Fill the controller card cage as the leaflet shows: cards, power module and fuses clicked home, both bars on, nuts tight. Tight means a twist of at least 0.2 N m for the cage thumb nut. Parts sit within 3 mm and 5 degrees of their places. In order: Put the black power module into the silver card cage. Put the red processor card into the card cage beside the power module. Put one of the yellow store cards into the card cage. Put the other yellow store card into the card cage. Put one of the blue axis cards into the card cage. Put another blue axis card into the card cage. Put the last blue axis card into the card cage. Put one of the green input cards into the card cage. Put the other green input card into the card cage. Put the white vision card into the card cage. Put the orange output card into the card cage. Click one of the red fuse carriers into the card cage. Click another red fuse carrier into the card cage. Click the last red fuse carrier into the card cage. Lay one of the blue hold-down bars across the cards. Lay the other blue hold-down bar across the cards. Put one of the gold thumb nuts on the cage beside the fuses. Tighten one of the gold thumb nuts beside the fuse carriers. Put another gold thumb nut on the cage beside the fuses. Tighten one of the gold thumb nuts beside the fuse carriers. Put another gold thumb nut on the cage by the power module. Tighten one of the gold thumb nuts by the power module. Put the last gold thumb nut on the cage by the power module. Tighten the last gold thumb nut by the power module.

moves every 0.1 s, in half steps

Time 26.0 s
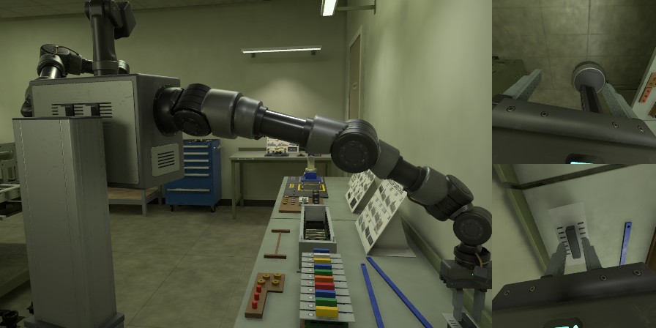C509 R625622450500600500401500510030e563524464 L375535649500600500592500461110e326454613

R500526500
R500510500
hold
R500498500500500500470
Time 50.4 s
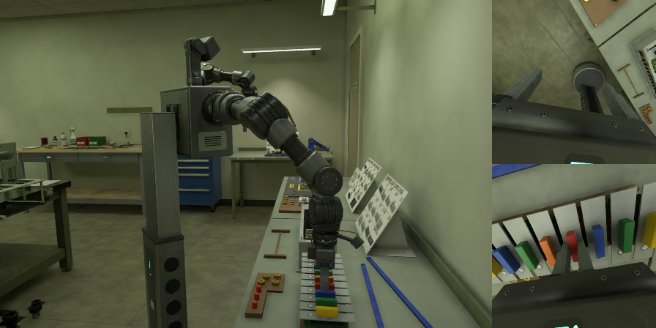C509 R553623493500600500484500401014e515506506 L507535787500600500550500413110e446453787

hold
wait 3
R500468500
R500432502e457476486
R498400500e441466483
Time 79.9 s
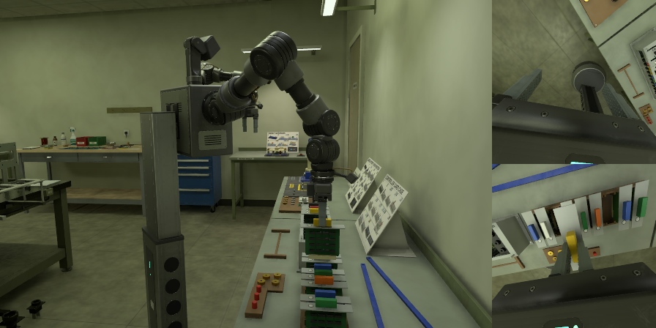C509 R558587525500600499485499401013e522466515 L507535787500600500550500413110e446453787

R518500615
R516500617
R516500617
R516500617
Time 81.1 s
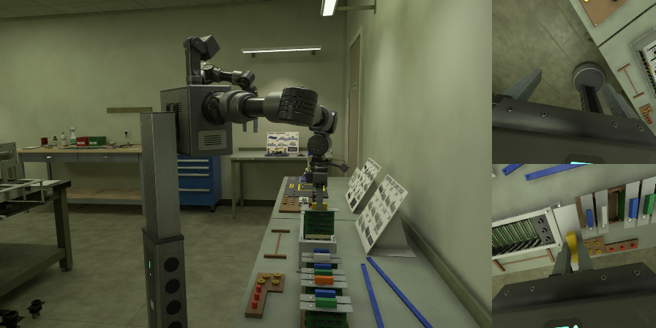C509 R564587569500600500485500401013e539501517 L507535787500600500550500413110e446453787

R503502518
R501502518e512522507
R503500518e514504509 Le500498500
R503498518e518496509
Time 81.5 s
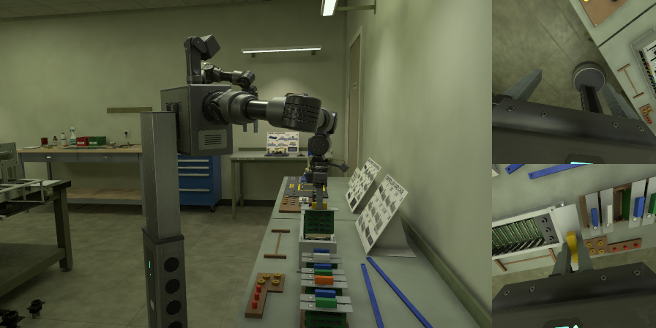C509 R565588572500600500485500401013e541505519 L507535787500600500550500413110e446453787

R503498518e516498509
R503496520e517502511
R503498518e517500511
R506500536e531500525 Le500498498
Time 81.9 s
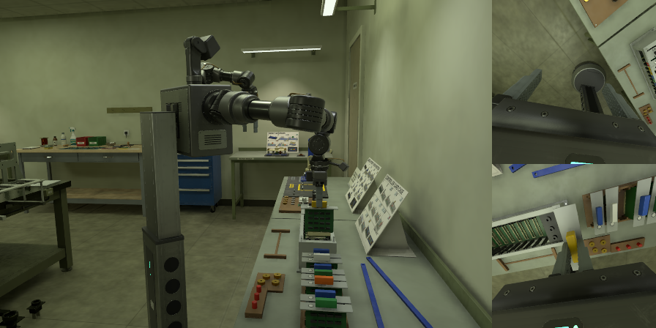C509 R565587576500600500484500401013e545506521 L507535787500600500550500413110e446453787

R509500560e552500544
R512498582e569500563
R515498595e578494580
R515498609e583488596
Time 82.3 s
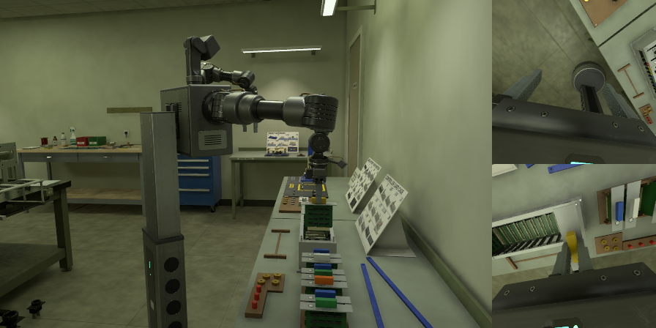C509 R568587592500600500484500401013e557505533 L507535786500600500550500413110e446452787

R516498615e581478608
R516498617e576464616
R516498615e566456621
R516498615e554454629
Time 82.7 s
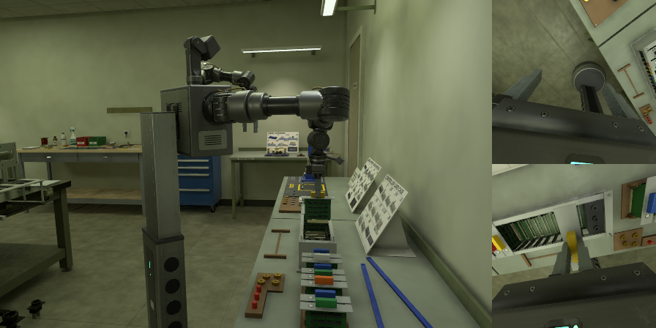C509 R571587615500600500484499401013e572499556 L507535787500600500550500413110e446452787

R518498617e544464624
R518498617e534480616
R518498617e525494611
R516500615e517500611
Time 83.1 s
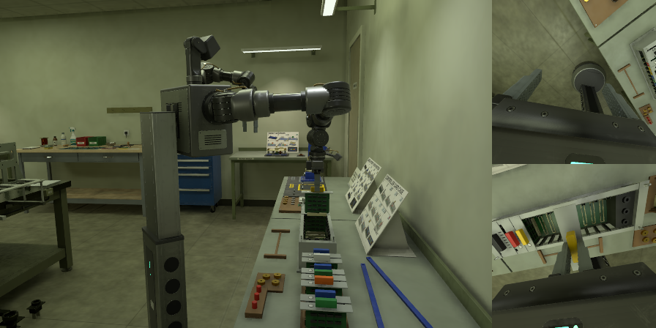C509 R575587639500600500484499401013e580494581 L507535787500600500550500413110e446452787

R516500615e510498614
R514500615e502484616
R516502615e494484618
R515508609e489496609
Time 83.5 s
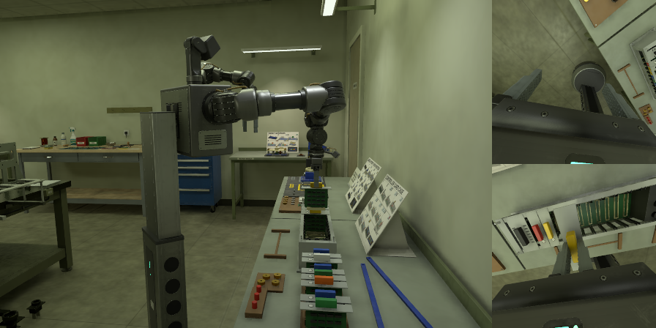C509 R578588662500600499485499401013e580492604 L507535787500600500550500413110e446452787

R512528580e490518581
R506542544
R503538512
hold
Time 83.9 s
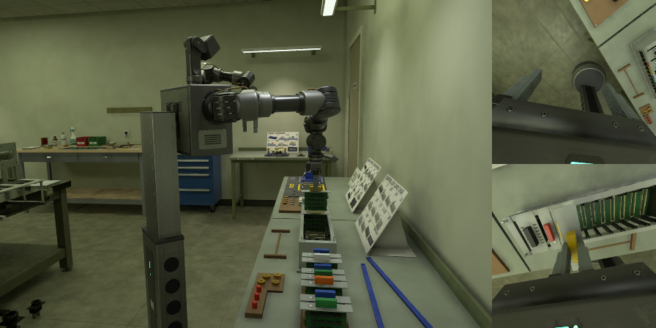C509 R579595670500600500484500401013e579497616 L507535787500600500550500413110e446452787

hold
hold
hold
hold
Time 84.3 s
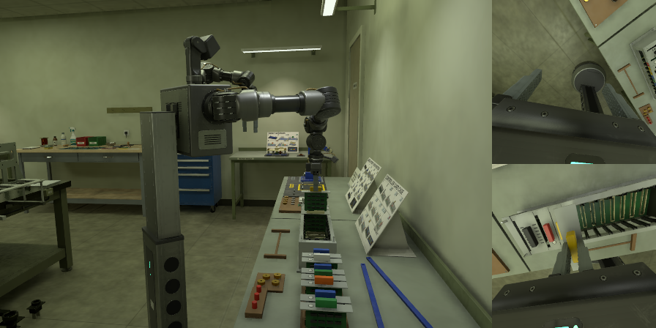C509 R579594670500600500484500401013e579497616 L507535787500600500550500413110e446452787

R500512502
R502526500
R500536500
R500536500
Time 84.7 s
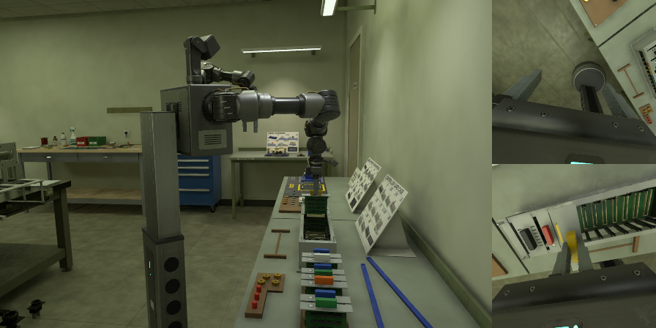C509 R579600670500600500485500401013e578500617 L507535787500600500550500413110e446452787

R498550500
R500562500
R500576498
R500576498
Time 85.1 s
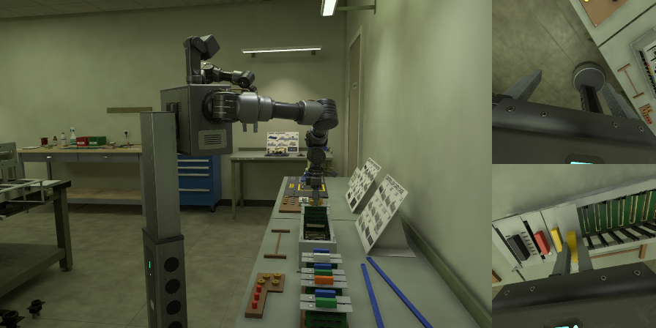C509 R579613670500600500484500401013e578509619 L507535787500600500550500413110e446452787

R500562498
R500544500
R500534498
R500530498
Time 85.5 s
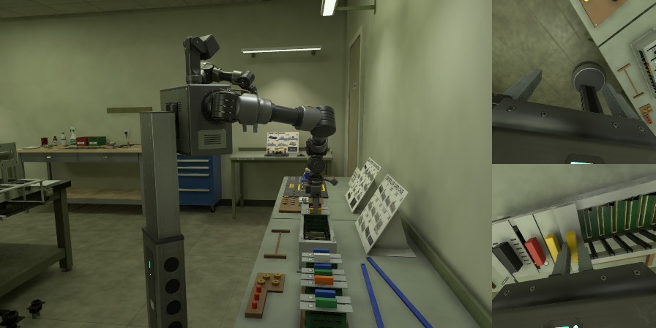C509 R579621670500600500485500401013e576515620 L507535787500600500550500413110e446452787

R500528498
R500526500
hold
R500516498
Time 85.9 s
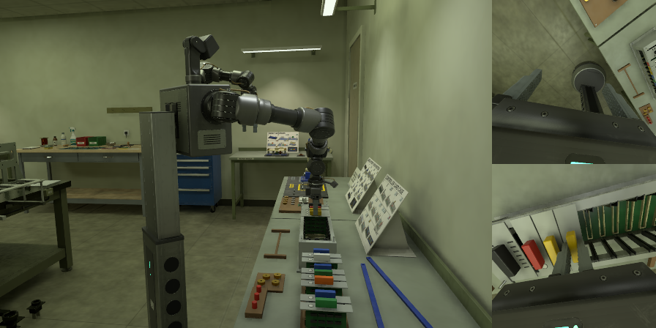C509 R579622670500600500484500401013e576517621 L506535786500600500550500413110e446452787

hold
hold
R500506498
R500498498
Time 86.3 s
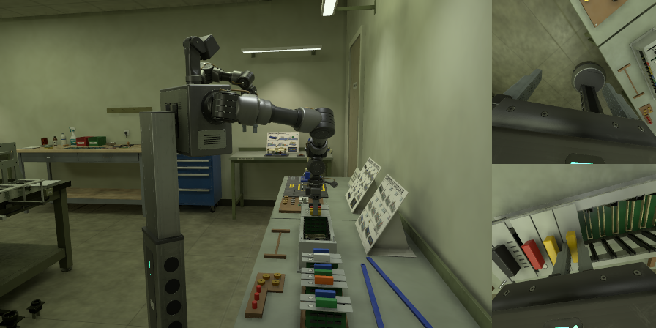C509 R579622670500600500484500401013e576517621 L507535787500600500550500413110e446452787

R500496498
hold
hold
hold
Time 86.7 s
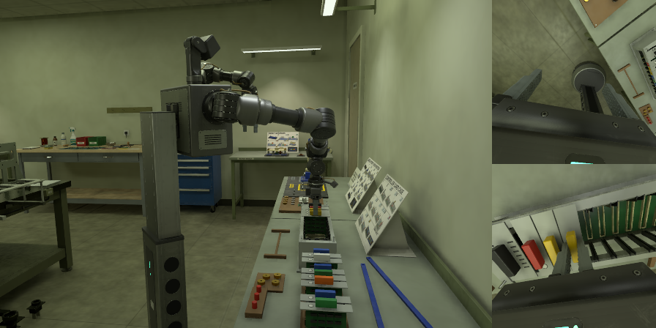C509 R579622670500600500484500401013e576517621 L507535787500600500550500413110e446452787

hold
R500498500500500500515
R500500500
hold
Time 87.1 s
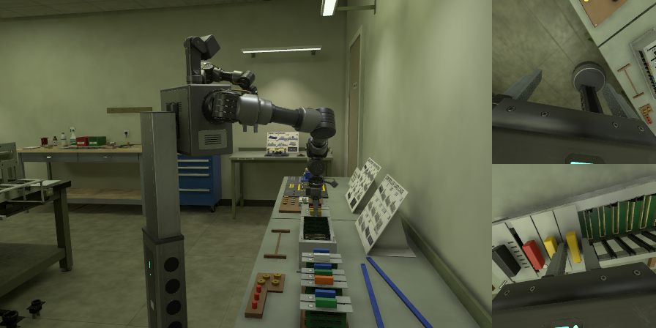C509 R579622670500600500484500401028e576517621 L507535787500600500550500413110e446452787

hold
hold
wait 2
R498470498e506474498
R498442490e513456481
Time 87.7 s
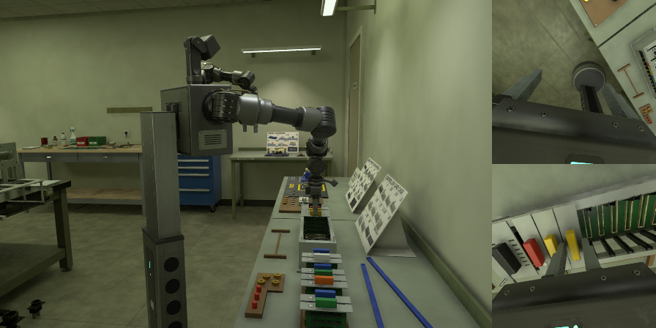C509 R579619670500600500484500401028e576516620 L507535787500600500550500413110e446452787

R496434460e520450451
R488450424e520460423
R487470399e517470405
R487490389
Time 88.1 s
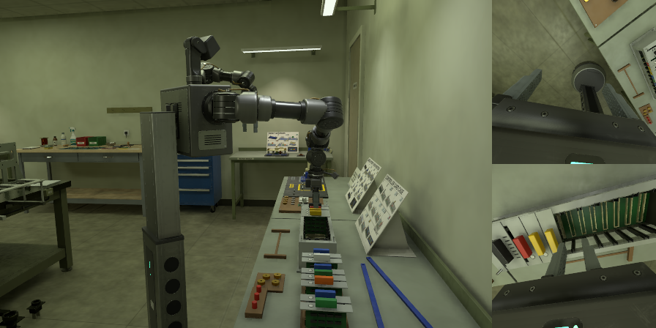C509 R577610655501600500484500401028e580507607 L507535787500600500550500413110e446452787

R486500385
R484500385
R483500389
R482500387
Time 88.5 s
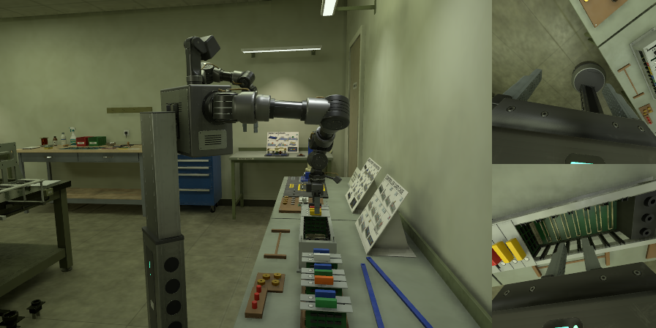C509 R574610633500600500484500401028e580506585 L507535787500600500550500413110e446452787

R484500387e481490393
R484502385
R484502387
R484500387e452510380
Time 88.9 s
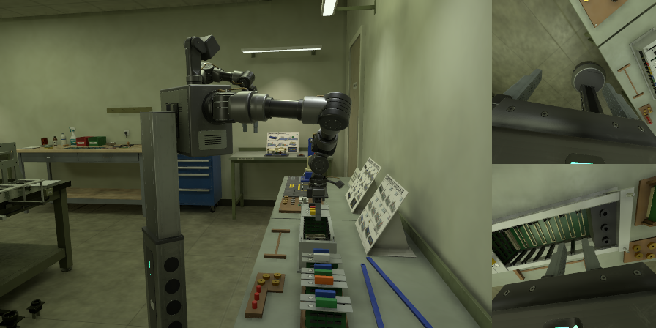C509 R571610610500600500484500401028e575505563 L507535787500600500550500413110e446452787

R484498387
R484500385
R484500387
R484500387
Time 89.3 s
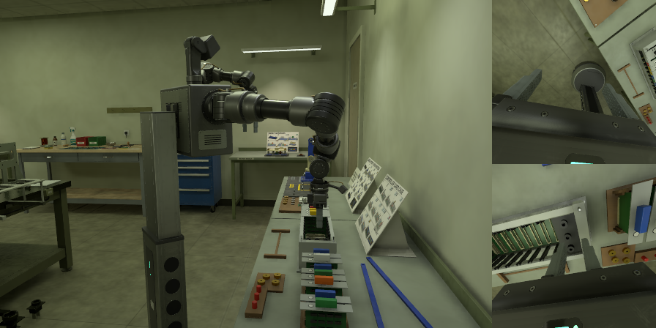C509 R568610590500600500484500401028e563506540 L507535787500600500550500413110e446452787

R484500387
R484500387
R484500387
R485504393
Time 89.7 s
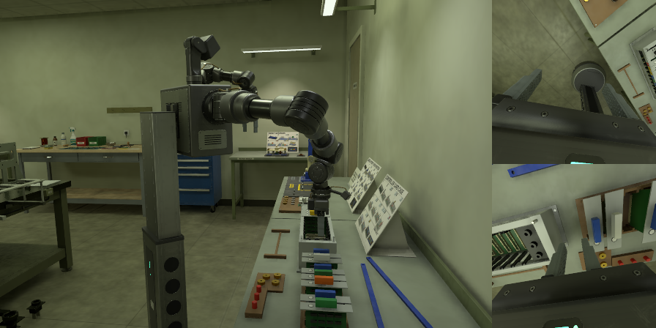C509 R565610565500600500485500401028e545505522 L507535787500600500550500413110e446452787

R488518418
R491528448
R497524476
hold
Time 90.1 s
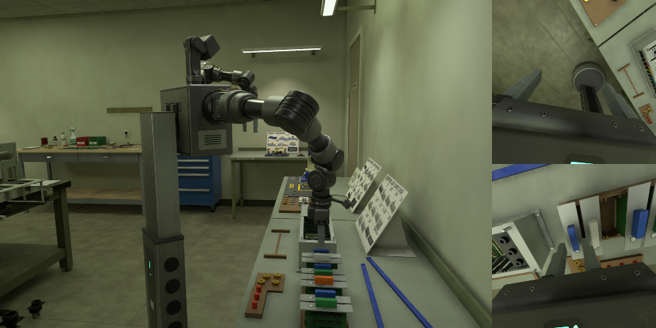C509 R563615555500600500485500401028e538505516 L507535786500600500550500413110e446452787

hold
hold
hold
hold
